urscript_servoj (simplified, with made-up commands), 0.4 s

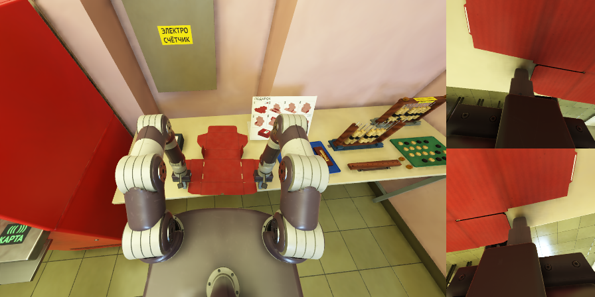R joints 5 50 31 97 -5 14 0, 342 -216 15, -20 0 -98, 0 -100 0, 0. L joints 6 49 33 95 -7 15 1, 342 225 15, -21 1 -98, 0 -100 -1, 0. Torso joints 786. Base. Head 0 54. Camera 12 0 852, 58 0 -81, 0 -100 0
right: servoj([0.0810, 0.8749, 0.5352, 1.6954, -0.0869, 0.2393, 0.0069])
right: rq_move(255)
left: servoj([0.1030, 0.8567, 0.5725, 1.6618, -0.1173, 0.2592, 0.0178])
left: rq_move(255)
set_torso([0.786])
set_base([0.000, 0.000, 0.0000])
set_head([0.0007, 0.9493])

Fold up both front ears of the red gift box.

right: servoj([0.0490, 0.8744, 0.5350, 1.6992, -0.0579, 0.2437, 0.0101])
left: servoj([0.0720, 0.8590, 0.5719, 1.6652, -0.0846, 0.2619, 0.0154])
set_torso([0.785])
set_base([0.000, 0.000, 0.0001])
